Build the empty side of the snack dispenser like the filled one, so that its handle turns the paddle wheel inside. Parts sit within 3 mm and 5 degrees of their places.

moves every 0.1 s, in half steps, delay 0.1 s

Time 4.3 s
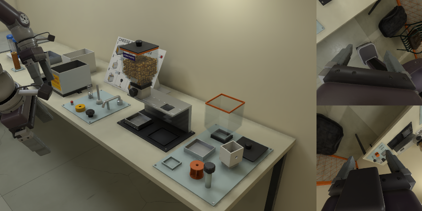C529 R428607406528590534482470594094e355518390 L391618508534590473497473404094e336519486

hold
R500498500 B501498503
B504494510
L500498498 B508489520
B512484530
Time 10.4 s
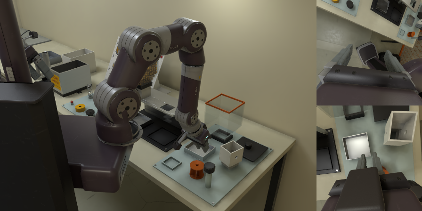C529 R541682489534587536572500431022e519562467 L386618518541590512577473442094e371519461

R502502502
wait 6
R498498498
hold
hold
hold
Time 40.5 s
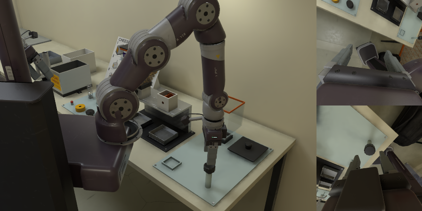C529 R541666455500600500499500400060e524541449 L385618518541590512577473442094e371518462

hold
R500508498
R502520498
R502532496
R502540496500498500500
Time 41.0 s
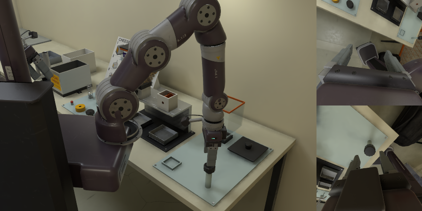C529 R541668455500600500499500400060e525543449 L385618518541590512577473442094e371518462

R500542498
R498534498
R498524498
R498512498
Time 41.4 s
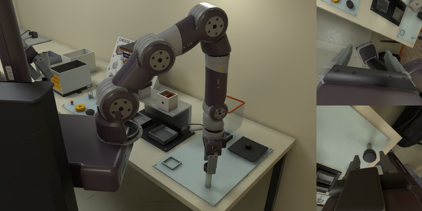C529 R542676454500600500500500400060e531550451 L386618518541590512577473442094e371518462

R498504500
hold
hold
R498498498500500500460
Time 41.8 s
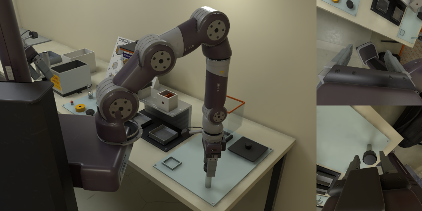C529 R542678454500600500500500400060e532552451 L385618518541590512577473442094e371518462

R498500498500500500460
R500500498500500500460
R500500500500500500490
R500500500500500500490
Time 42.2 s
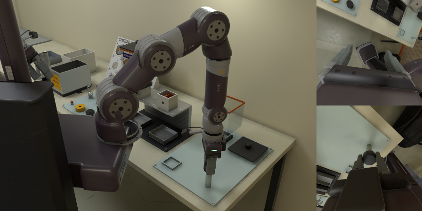C529 R542678454500600500500500400039e532552451 L385618518541590512577473442094e371518462

R498500500500500500490
hold
hold
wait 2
R498488498
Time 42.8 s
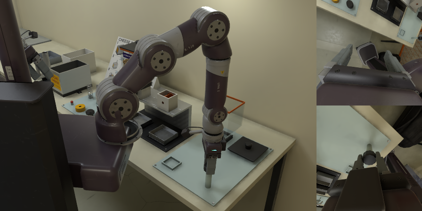C529 R542678454500600500500500400039e532552451 L385618518541590512577473442094e371518462

R498472498
R500450500
R498434500
R496424500
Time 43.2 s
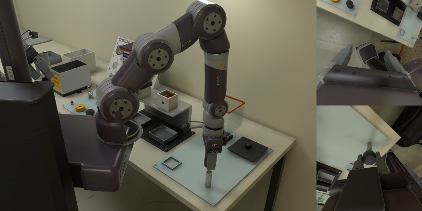C529 R542671454500600500500500400039e529547450 L386618518541590512577473442094e371518462

R492418503
R477412516
R460408531500500500500
R439412546500500498500
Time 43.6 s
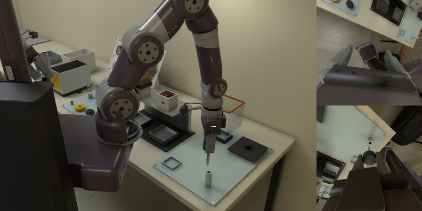C529 R539654456501600500500500400039e516534447 L386618518541590512577473442094e371518462

R426424557504498498500
R422438566511494491500e391462488 Le500498500
R426450565519488485500e394472473
R428460565521484482500e406480471
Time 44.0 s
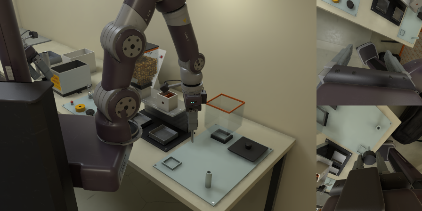C529 R524639469507600505503504400039e494522447 L385618518541590512577473442094e371518462

R430466563521482484500
R430474565521478486500
R429478567523474490500e454498473 Le500498500
R425486571525470490500e464504478 Le500498502
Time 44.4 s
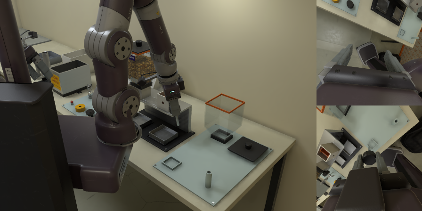C529 R510633482517596520519517403039e478519441 L385618518541590512577473442094e371519461

R423492576531466488500
R421500578539460481500
R420508582546460475500
R428516581553468458500e484544579 Le500498500
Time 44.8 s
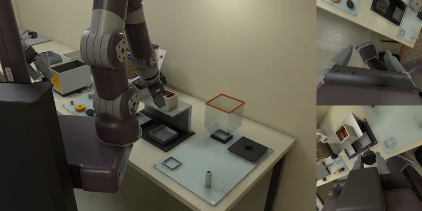C529 R496632497521586546545534417039e473520440 L385618518541590512577473442094e371519461

R445522572556480444500e457582625 Le500496502
R469524548548496440500e425606636 Le500496502
R484524529538508447500e406614613 Le500496502
R491524521533514452500
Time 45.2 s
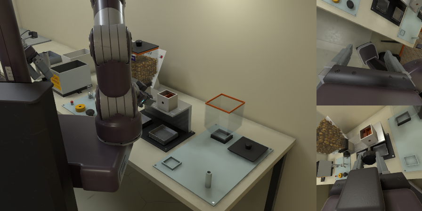C529 R486637511542554573566538435039e465535462 L385618519541590513577473442094e371518462

R491524519531516452500
R493540519533522450500
R495558516536526447500
R499560512527518460500
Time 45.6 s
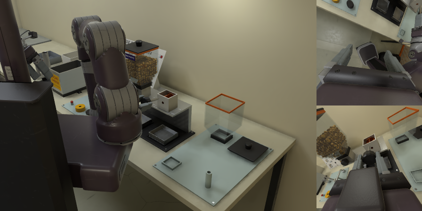C529 R485644516565518574568530433039e445561478 L385618518541590513577473442094e371518462

R505552508514508477500
R508532505
R510514503
hold
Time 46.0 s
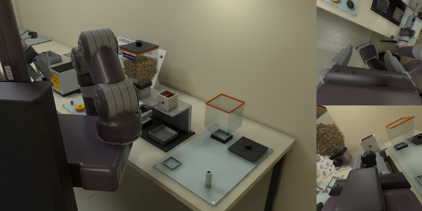C529 R485654518571500570568526431039e439586484 L385618519541590512577473442094e371518462

hold
R500498500500500498500
hold
hold
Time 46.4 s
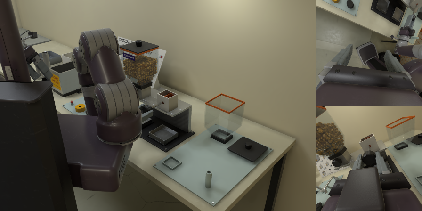C529 R486654519571500570568526431039e440586485 L385618519541590512577473442094e371518462

hold
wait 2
R504500496
hold
hold
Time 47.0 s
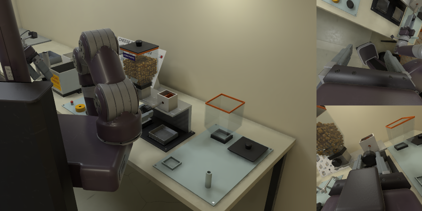C529 R486654518571500570568526431039e440586485 L385618519541590512577473442094e371518462

hold
R502498498
R504500498
R506500500498500500500
R508500501
R510500505
